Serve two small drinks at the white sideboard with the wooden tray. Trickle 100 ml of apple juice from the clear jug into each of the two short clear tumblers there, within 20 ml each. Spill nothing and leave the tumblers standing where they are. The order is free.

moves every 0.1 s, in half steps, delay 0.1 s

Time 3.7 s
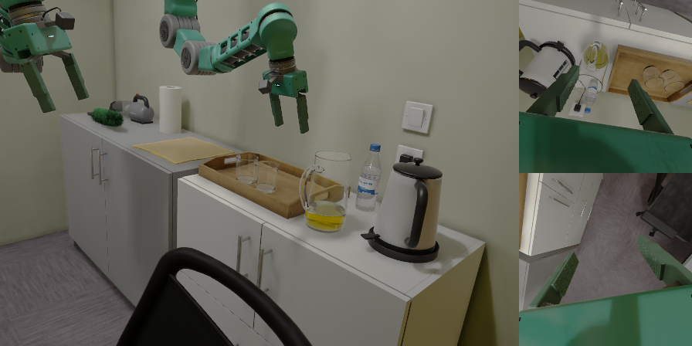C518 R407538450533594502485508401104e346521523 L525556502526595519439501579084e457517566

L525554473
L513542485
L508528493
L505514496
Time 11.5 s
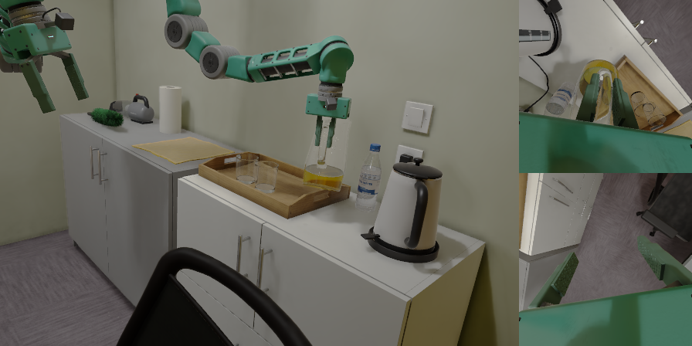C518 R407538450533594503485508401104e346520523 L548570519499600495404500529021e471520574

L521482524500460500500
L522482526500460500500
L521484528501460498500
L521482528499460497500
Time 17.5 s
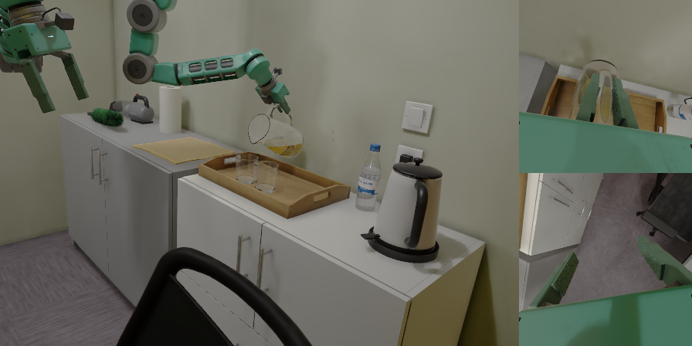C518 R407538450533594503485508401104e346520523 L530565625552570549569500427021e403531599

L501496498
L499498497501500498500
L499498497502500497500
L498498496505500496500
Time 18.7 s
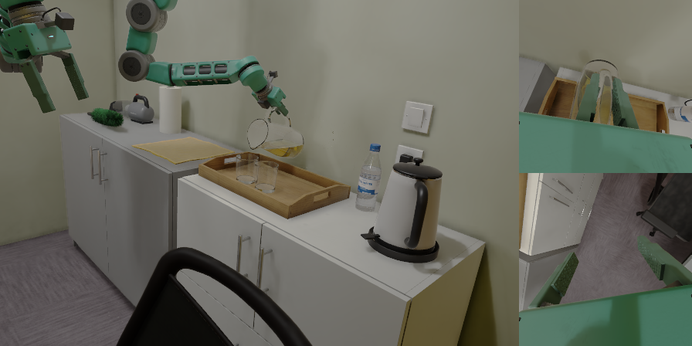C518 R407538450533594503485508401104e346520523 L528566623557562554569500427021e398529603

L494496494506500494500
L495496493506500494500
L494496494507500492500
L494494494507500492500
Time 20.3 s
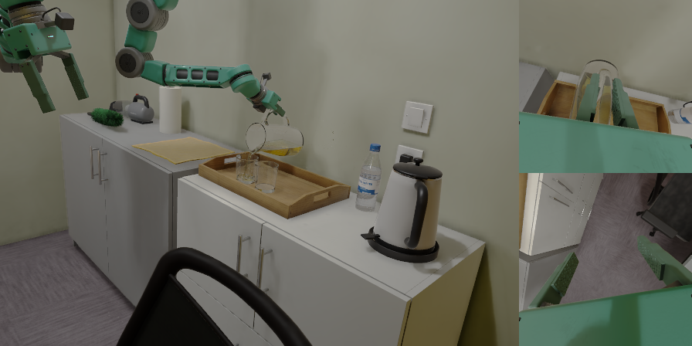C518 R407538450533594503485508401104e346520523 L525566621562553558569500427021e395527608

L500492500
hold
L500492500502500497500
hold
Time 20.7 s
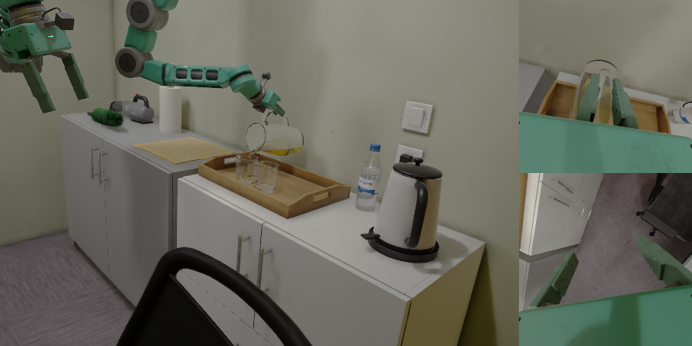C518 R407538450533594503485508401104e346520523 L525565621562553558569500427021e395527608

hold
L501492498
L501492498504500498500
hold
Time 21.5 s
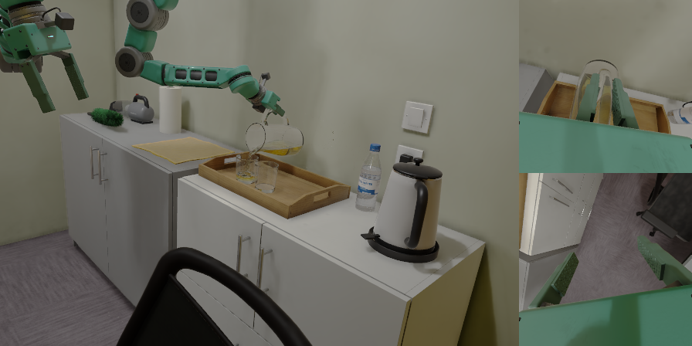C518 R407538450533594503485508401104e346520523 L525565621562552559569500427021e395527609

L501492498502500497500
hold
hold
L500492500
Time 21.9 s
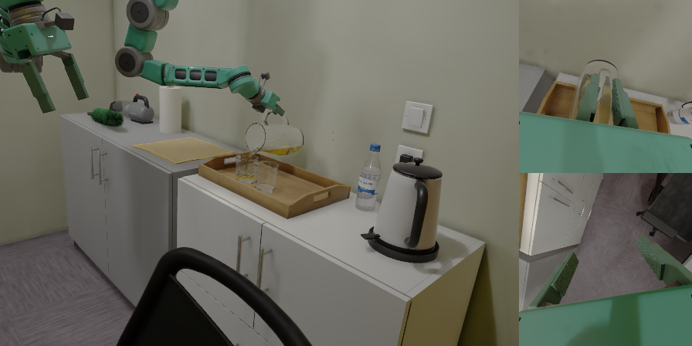C518 R407538450533594503485508401104e346520523 L525565621563551559569500427021e394527609

hold
L500492500504500498500
L501494498
L501494498
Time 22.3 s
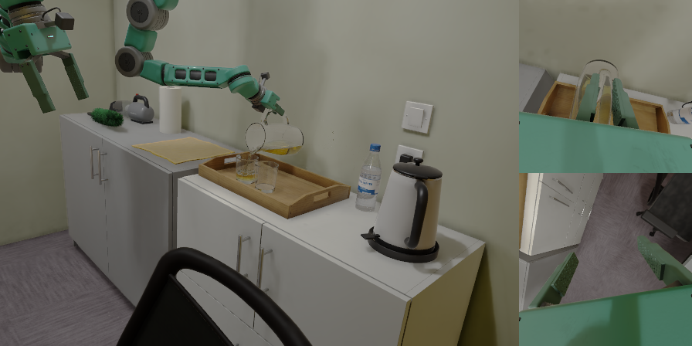C518 R407538450533594503485508401104e346520523 L525565621563550559569500427021e394527609

hold
hold
L500494500
hold
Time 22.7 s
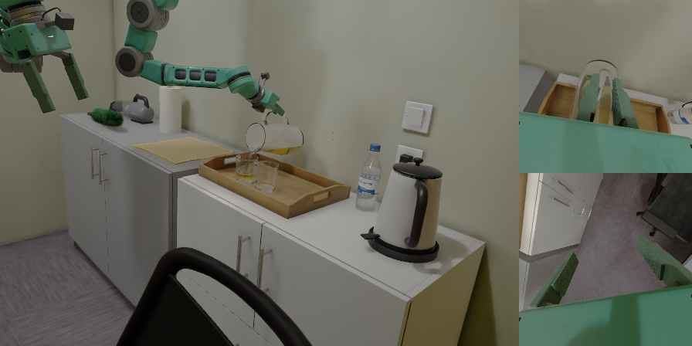C518 R407538450533594503485508401104e346520523 L525565620563550559569500427021e395527610

hold
hold
hold
L503492502
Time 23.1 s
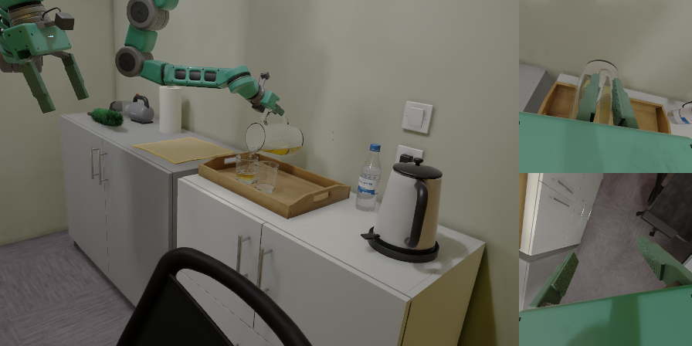C518 R407538450533594503485508401104e346520523 L525565620563550559569500427021e394527610

hold
hold
hold
hold
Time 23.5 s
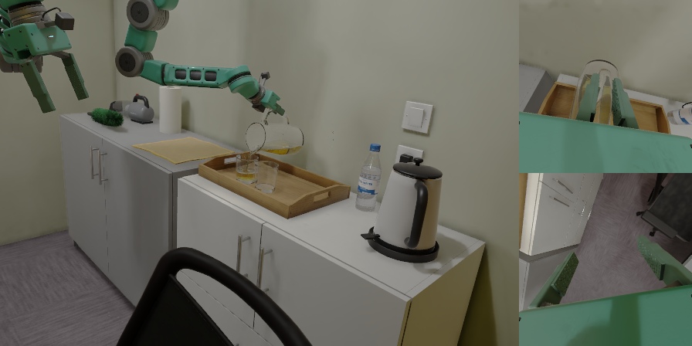C518 R407538450533594503485508401104e346520523 L525564621563550559569500427021e395527609

hold
hold
L503496502500500500500
L507500504497500501500
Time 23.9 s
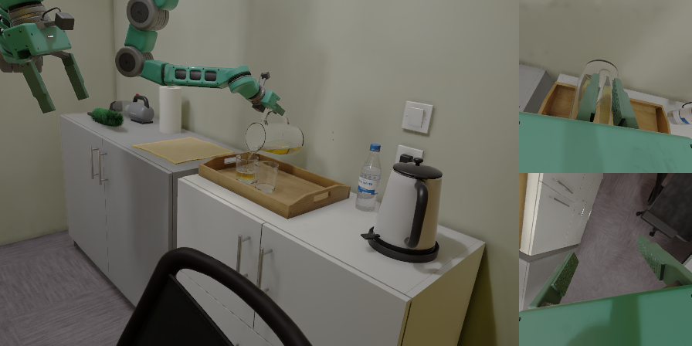C518 R407538450533594503485508401104e346520523 L525565621563551559569500427021e395527609

L508504507496500502500
L509506508495500504500
L509502508494500506500
L511496509494500506500
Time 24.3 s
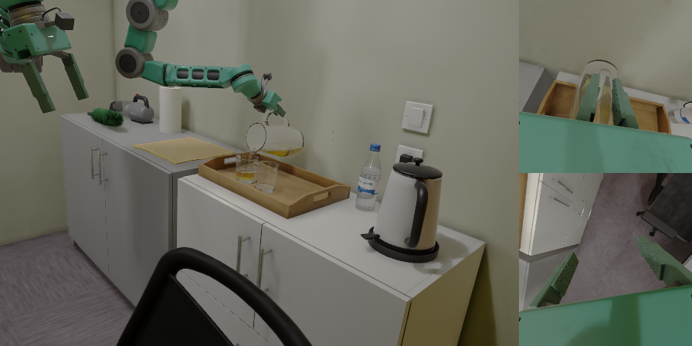C518 R407538450533594503485508401104e346521523 L526567622560556557569500427021e396528606

L511492509494500506500
L509490508495500504500
L507490504496500502500
L504492505497500501500
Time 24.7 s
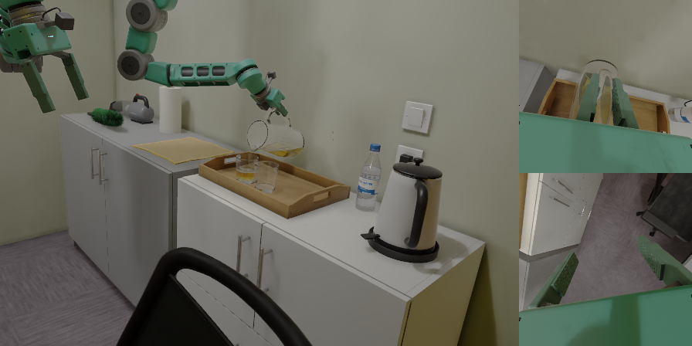C518 R407538450533594503485508401104e346520523 L528566623558561554569500427021e398529603

L503494502499500502500
L502494501
hold
hold
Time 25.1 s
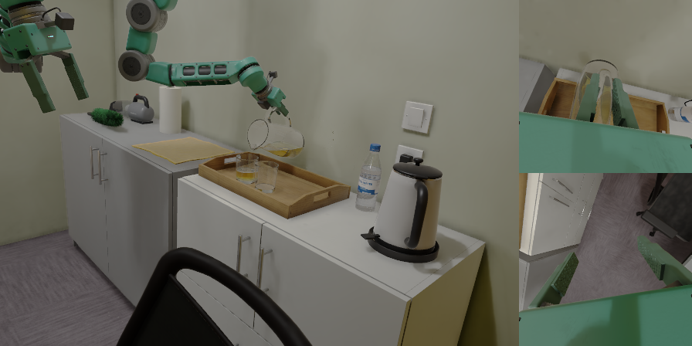C518 R407538450533594503485508401104e346520523 L528566624557562554569500427021e398529603

hold
hold
hold
hold
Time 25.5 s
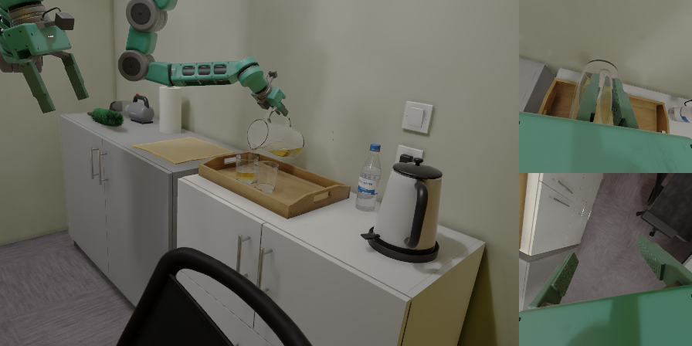C518 R407538450533594503485508401104e346520523 L528566624557562554569500427021e398529603

hold
hold
hold
hold
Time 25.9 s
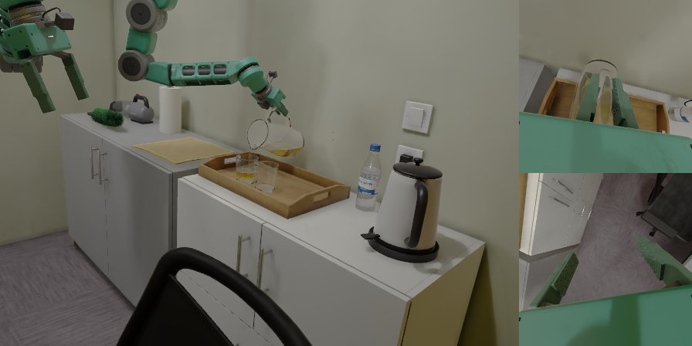C518 R407538450533594503485508401104e346520523 L528566624557562554569500427021e398529603

hold
hold
hold
hold
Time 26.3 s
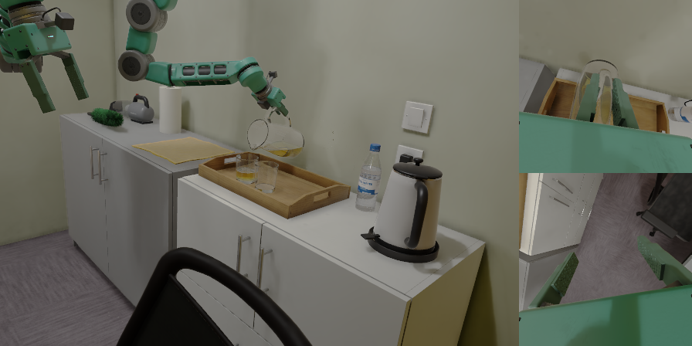C518 R407538450533594503485508401104e346520523 L528566624557562554569500427021e398529603

L504494498
L508494493
L515494486500500500500
L522492478
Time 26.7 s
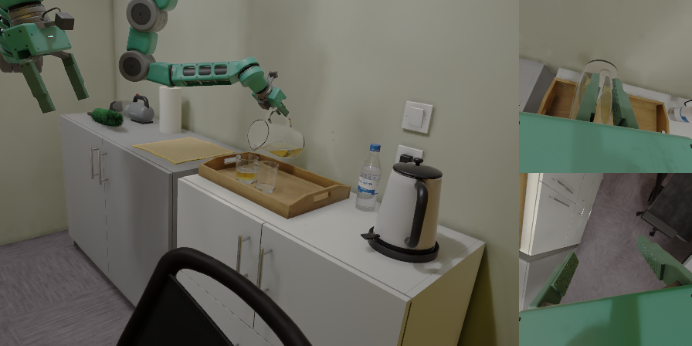C518 R407538450533594503485508401104e346520523 L529566623557562554569500427021e400530603

L530492469
L535494463
L541494457
L544494456498500499500
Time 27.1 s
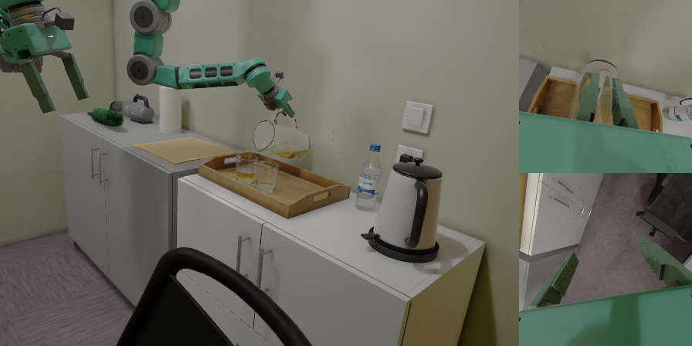C518 R407538450533594503485508401104e346521523 L535566616556562554569500427021e408533604

L544494456
L542494459
L533494466500502500500
L528494472
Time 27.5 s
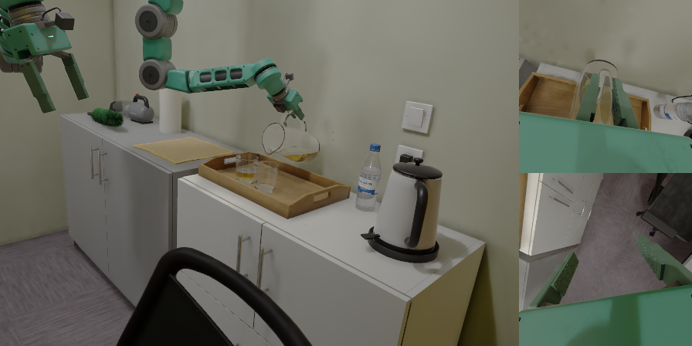C518 R407538450533594503485508401104e346521523 L543566608556563553569500427021e418536603

L518492480
L512494486
L504494493501500498500
L500496496502500497500
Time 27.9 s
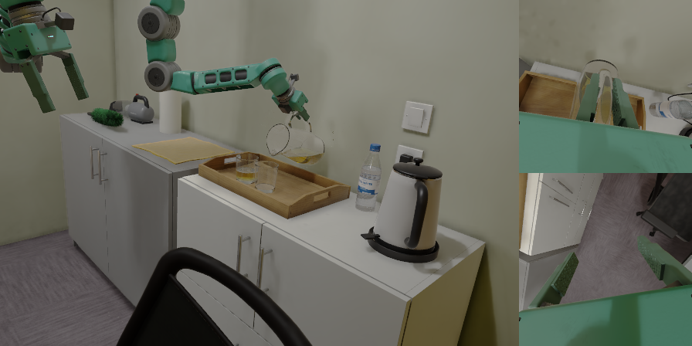C518 R407538450533594503485508401104e346520523 L545566606556564553568500427021e421536602

L498496496506500494500
L496496495506500494500
L494498494508500493500
L493498492506500494500
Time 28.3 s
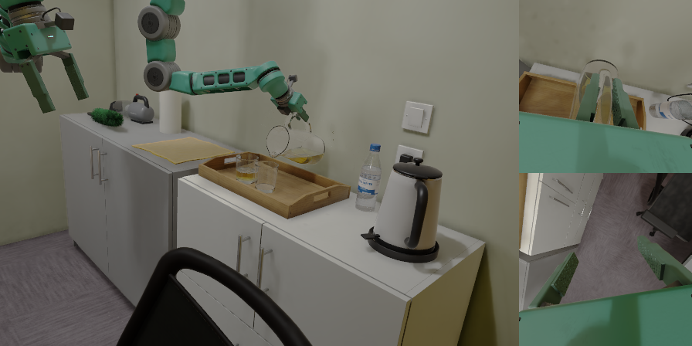C518 R407538450533594503485508401104e346520523 L545566605558560555569500427021e419536604

L493496492507500492500
L495494493507500492500
L494488494507500492500
L494488494508500493500
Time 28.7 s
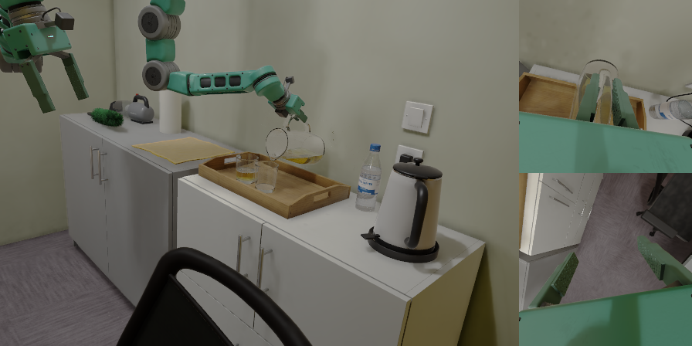C518 R407538450533594503485508401104e346520523 L543566604561555557569500427021e418536605

L495484493506500494500
L497486494507500492500
L497488494
L498490496505500496500
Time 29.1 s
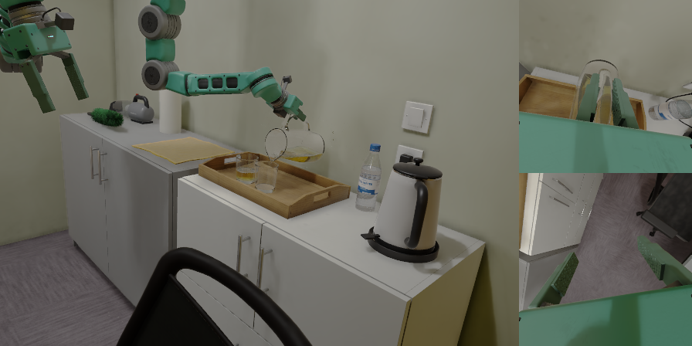C518 R407538450533594503485508401104e346520523 L542565602563551559569500427021e417536606

L498490499504500498500
L500490500
L500492500502500497500
L501494498502500497500
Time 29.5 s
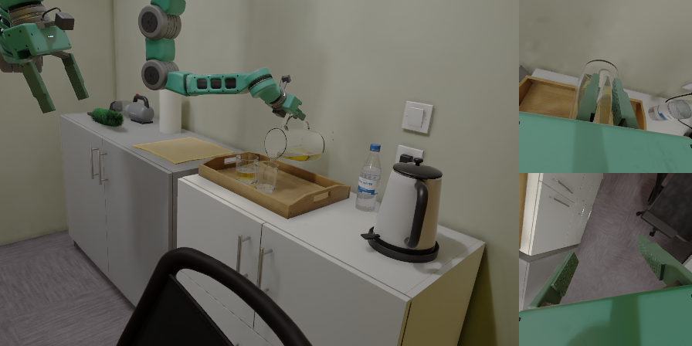C518 R407538450533594503485508401104e346520523 L542564602563550559569500427021e417536607

L501494498
hold
L501492498504500498500
L501492498
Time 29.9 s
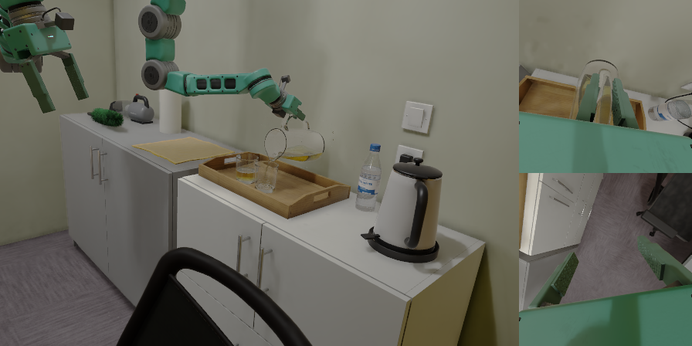C518 R407538450533594503485508401104e346520523 L542564602563549560569500427021e417536607

L501492498502500497500
hold
L498492499
L498494499504500498500
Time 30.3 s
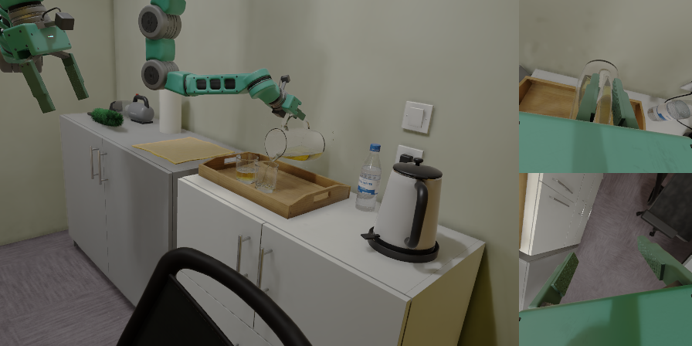C518 R407538450533594503485508401104e346520523 L541564602564549560569500427021e417536607

hold
L501494498
hold
hold
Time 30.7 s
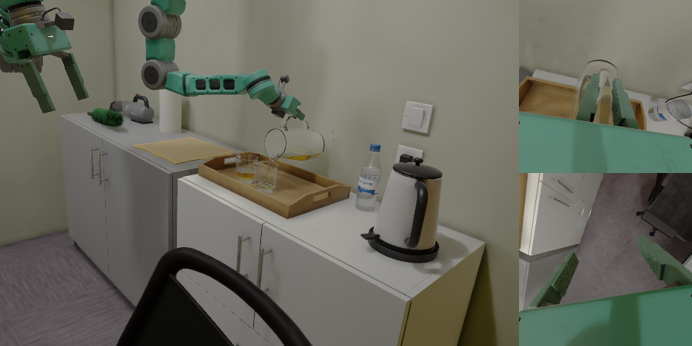C518 R407538450533594503485508401104e346520523 L541564601564548560569500427021e417536607

L500492500502500497500
hold
hold
hold
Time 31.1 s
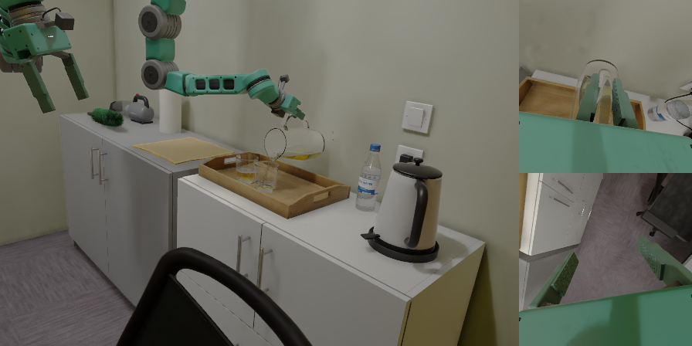C518 R407538450533594503485508401104e346520523 L541563602564548560569500427021e417536607

L501494498502500497500
L501492498
hold
hold
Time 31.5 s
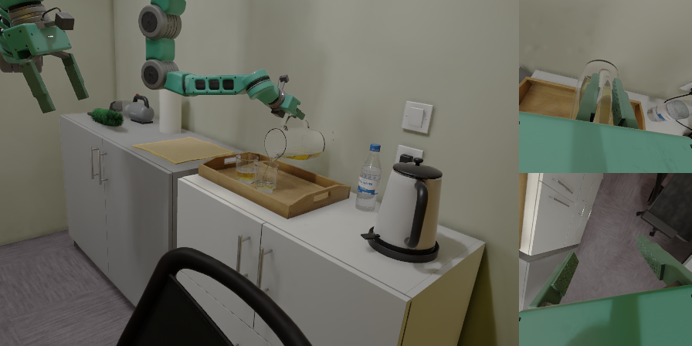C518 R407538450533594503485508401104e346520523 L541563601564547560569500427021e417536607

L500494500504500498500
hold
L499494497
L501492498
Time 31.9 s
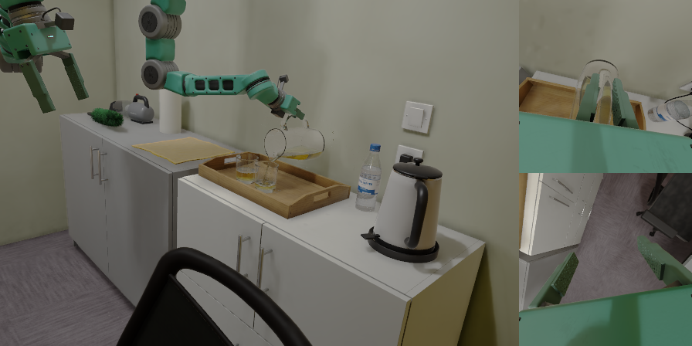C518 R407538450533594503485508401104e346520523 L541563601564546561569500427021e417536608

L501492498502500497500
hold
L501494498
hold
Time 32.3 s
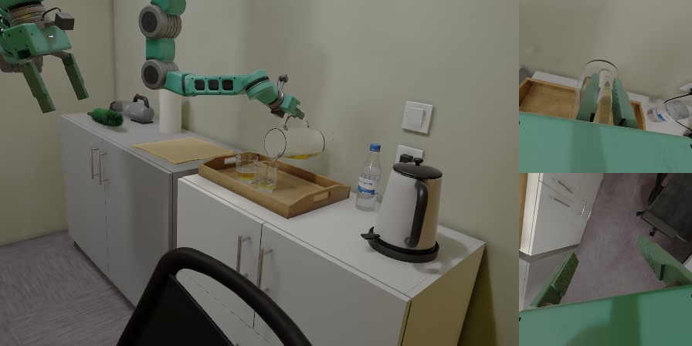C518 R407538450533594503485508401104e346520523 L541563601565546561569500427021e417536608

L501492498
hold
hold
hold
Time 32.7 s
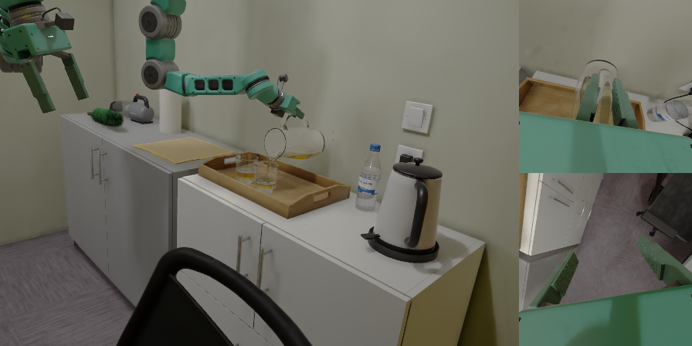C518 R407538450533594503485508401104e346520523 L541563601565546561569500427021e417536608

hold
hold
L500494500504500498500
hold
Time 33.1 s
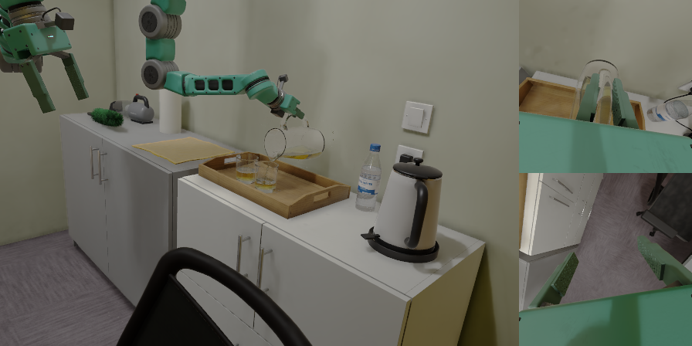C518 R407538450533594503485508401104e346520523 L541563601565546561569500427021e417536608

L498494499
L499494497502500497500
L501492498
L501492498
